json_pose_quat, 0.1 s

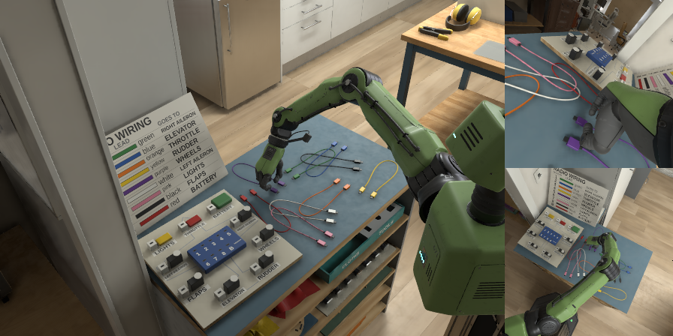R 431 -511 899, -3 0 -100, 64 77 -2, 8, tips 17 30 106, 18 63 108, 6 43 75, -10 40 66. Base. Camera 451 593 1941, 3 -75 -66, -100 0 -4
{"arm": {"position": [0.431, -0.511, 0.899], "rotation": [0.016, -0.342, -0.940, 0.005], "gripper": 0.008, "thumb": [0.017, 0.030, 0.106], "index": [0.018, 0.063, 0.108], "middle": [0.006, 0.043, 0.075], "ring": [-0.010, 0.040, 0.066]}, "base": [0.000, 0.000, 0.000]}

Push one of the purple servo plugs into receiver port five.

{"arm": {"position": [0.429, -0.510, 0.895], "rotation": [0.016, -0.332, -0.943, 0.010], "index": [0.018, 0.064, 0.108]}}
